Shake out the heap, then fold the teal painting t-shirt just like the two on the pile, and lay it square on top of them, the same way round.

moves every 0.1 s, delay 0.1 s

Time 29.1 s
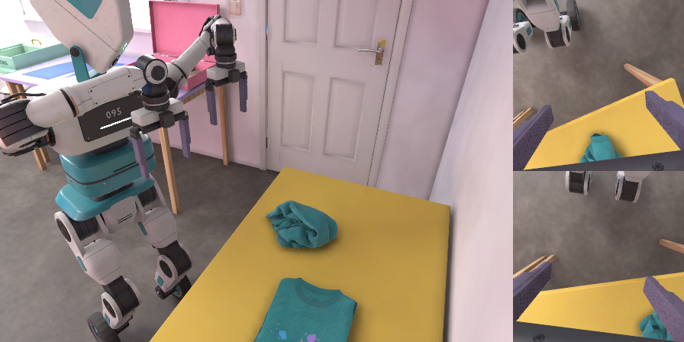C532 R436632469500600500566500575128e379576422 L474628540500600500566500575128e461572613

hold
B500500503
B500500511
B500500522
L500500501 B500500532
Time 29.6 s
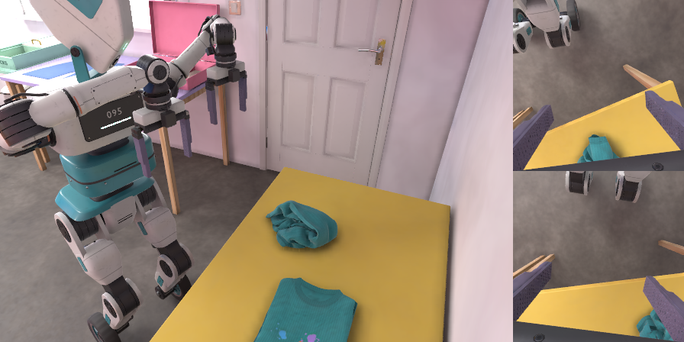C532 R437632470500600500565500576128e380576422 L474628543500600500565500576128e460572615

B500500542
R500500501 B500500551
L500500501 B500500559
R501500501 B500500566
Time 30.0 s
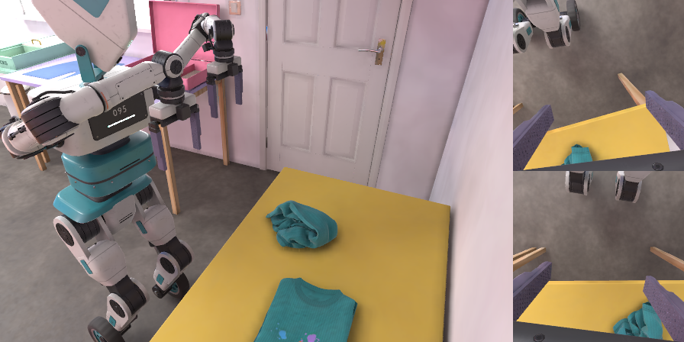C532 R445632481500600500554500584128e393576425 L471628558500600500554500584128e448572626

B500500571
B500500574
B500500576
B500500577
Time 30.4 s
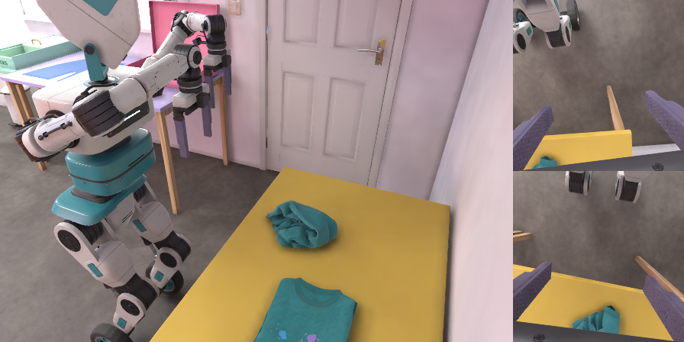C532 R454632500500600500534500594128e415576434 L461628581500600500534500594128e425572642

B500500577
B500500575
B500500570
B500500565
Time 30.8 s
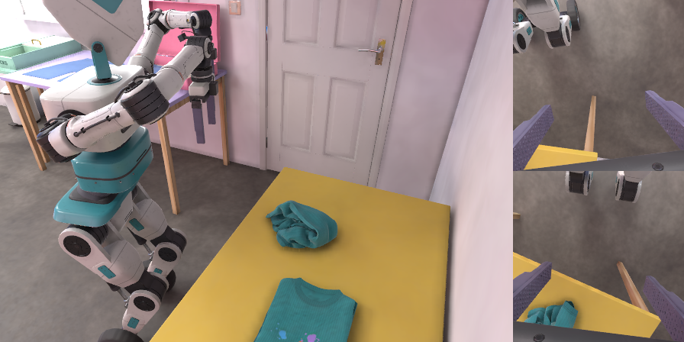C532 R458632522500600500511500599128e436576449 L447628602500600500511500599128e397572653

B500500558
B500500550
B500500541
R500500499 B500500532
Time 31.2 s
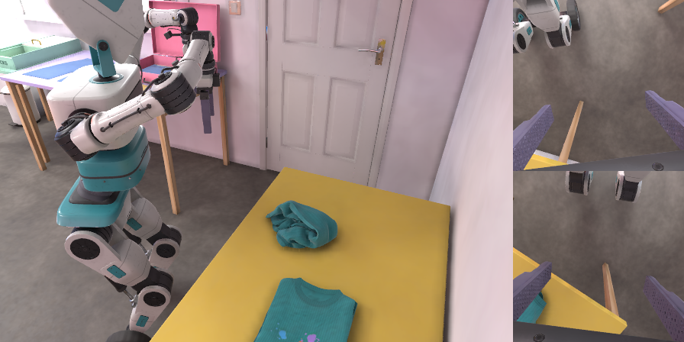C532 R457632538500600500493500600128e449576463 L433628615500600500493500600128e374572657

B500500522
L501500499 B500500511
R500500499 B505500503
B516500499
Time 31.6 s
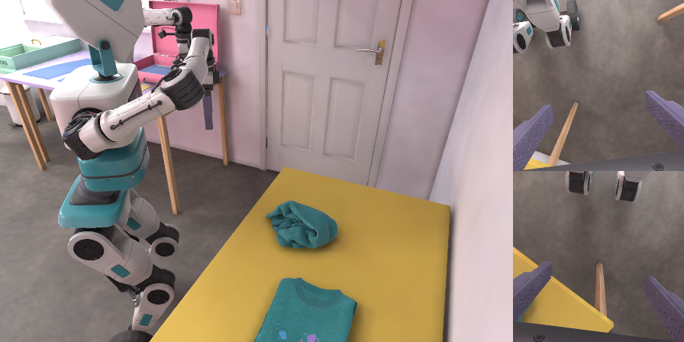C532 R457632543500600500488500599128e454576469 L428628619500600500488500599128e364572657

B531500499
B544500500
B553500500
B555500500
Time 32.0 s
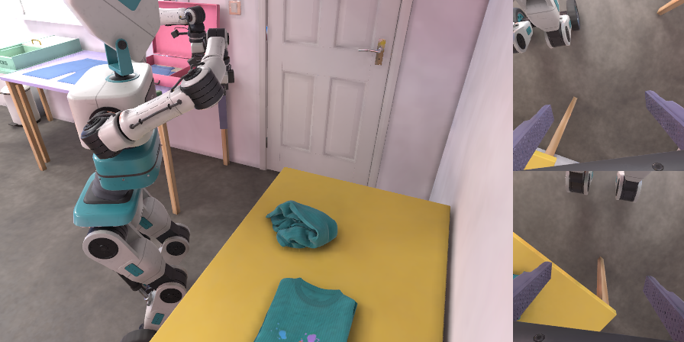C532 R472632545500600500488500599128e466576470 L443628620500600500488500599128e377572658

B552500501
B545500501
B534500500
B519500500
